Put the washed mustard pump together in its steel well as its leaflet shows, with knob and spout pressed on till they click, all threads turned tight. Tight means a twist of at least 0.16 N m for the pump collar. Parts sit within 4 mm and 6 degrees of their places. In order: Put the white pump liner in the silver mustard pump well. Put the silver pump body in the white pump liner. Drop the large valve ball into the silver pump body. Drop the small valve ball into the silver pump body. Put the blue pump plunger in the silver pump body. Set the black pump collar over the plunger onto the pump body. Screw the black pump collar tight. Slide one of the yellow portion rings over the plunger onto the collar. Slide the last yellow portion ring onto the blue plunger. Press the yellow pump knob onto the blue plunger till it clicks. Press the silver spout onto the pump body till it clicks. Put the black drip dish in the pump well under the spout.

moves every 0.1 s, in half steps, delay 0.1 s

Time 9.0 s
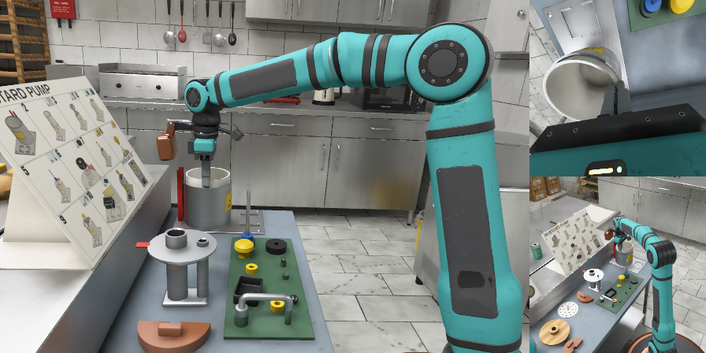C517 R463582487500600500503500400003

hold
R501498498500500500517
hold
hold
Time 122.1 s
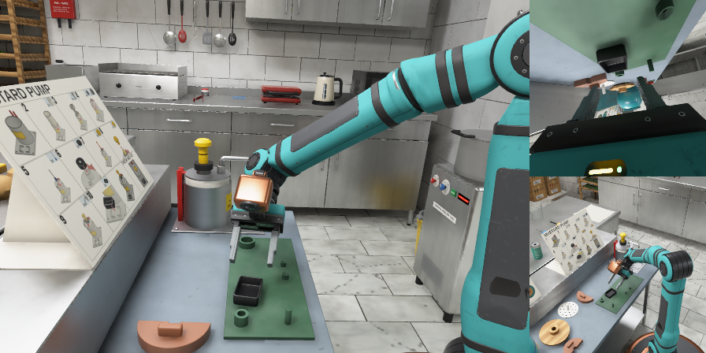C517 R494598415487560421599500484067

R503550499
R503546499
R503536499
R503528499
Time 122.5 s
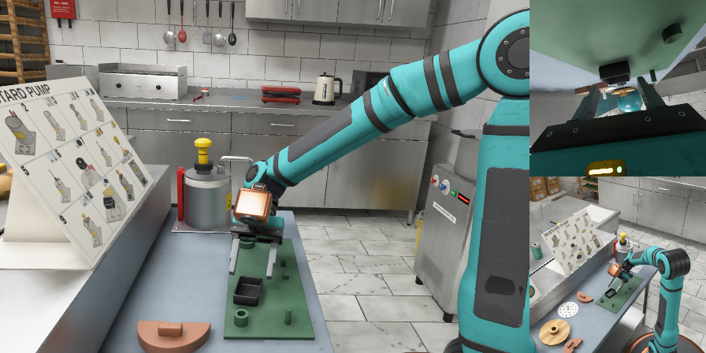C517 R494605415487560421599500484067

hold
hold
hold
hold
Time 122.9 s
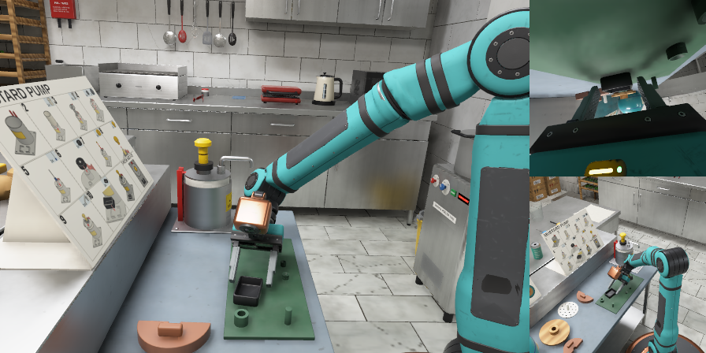C517 R494609415487560421599500484067

R501498498500500500479
hold
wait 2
R503496499
R503484499500500500495
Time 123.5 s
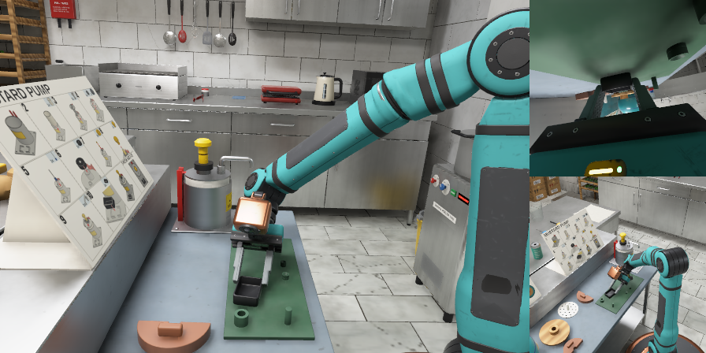C517 R494609415488560421599500484049

R503468499
R501436498
R501408498
R503382499
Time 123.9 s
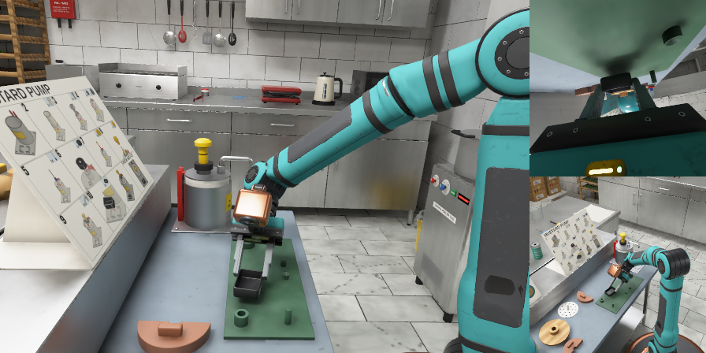C517 R494603415488560421599500484049

R503366499499498502500
R504356498498496503500
R504352498
R503352499498494503500
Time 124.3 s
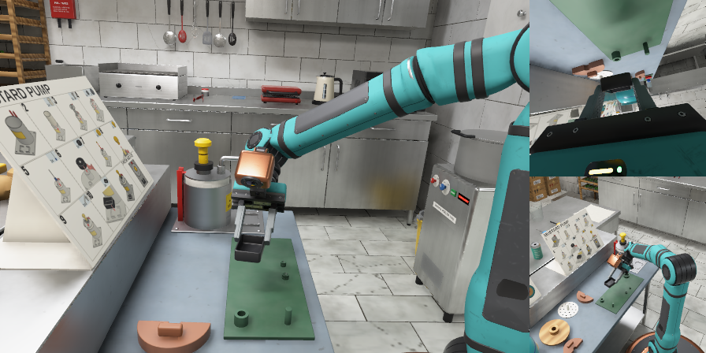C517 R494582415488560421599500485049

R504352505498494503500
R508358520498494503500
R514368541498494503500
R522406572498494503500
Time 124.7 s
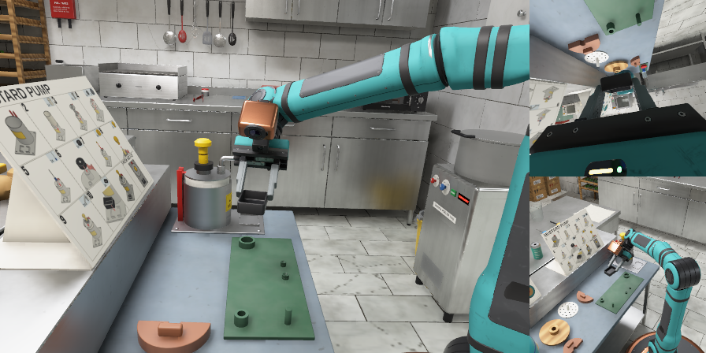C517 R495559417489559420599502488049

R529450601498494503500
R532500618498494503500
R535536624498494503500
R534560622498494503500
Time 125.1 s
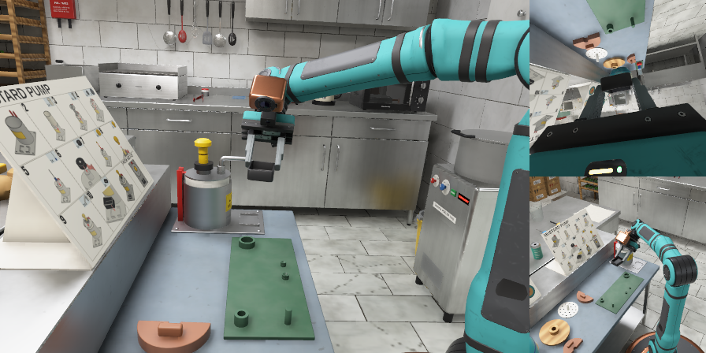C517 R499551433490558419600504491049

R533572620498494503500
R534578619498494503500
R534580619499492502500
R532576610499494502500
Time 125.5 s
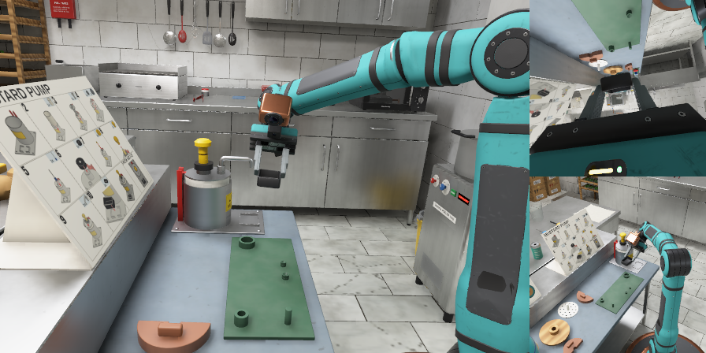C517 R504562452492557418600506494049

R524554579
hold
R507510514
hold
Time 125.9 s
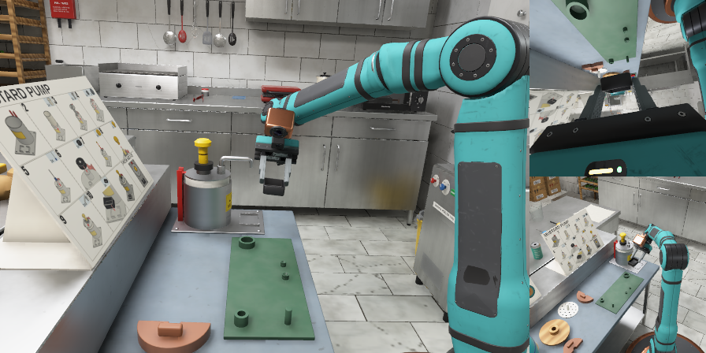C517 R507571464493556418600507496049

hold
hold
hold
hold
R507506507503500499500
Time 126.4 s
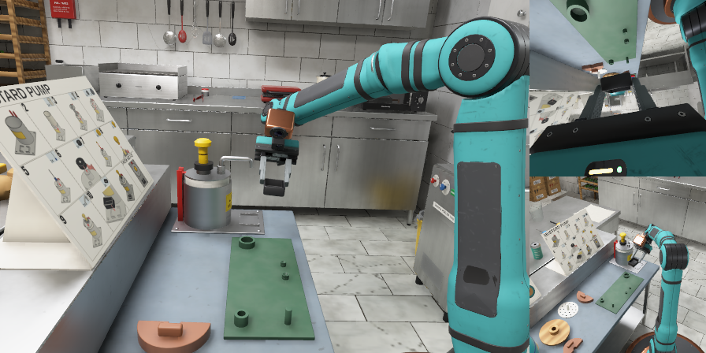C517 R507571465493556418600506496049

R511516517504504498500
R520534535508508496500
R527550554511512495500
R528564574512514493500
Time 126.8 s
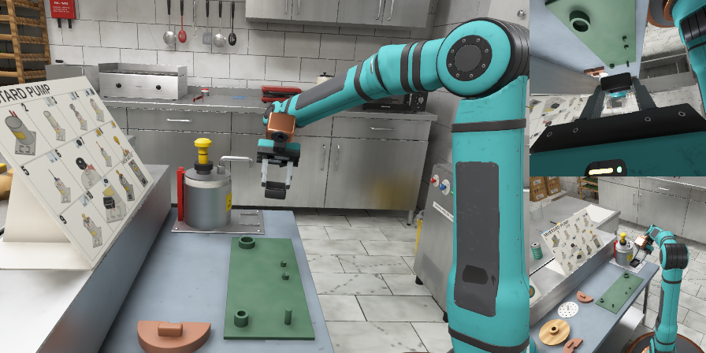C517 R509575468492559419600505494049

R524574590512512493500
R513576600507508493500
R504576606
R497574606501500496500
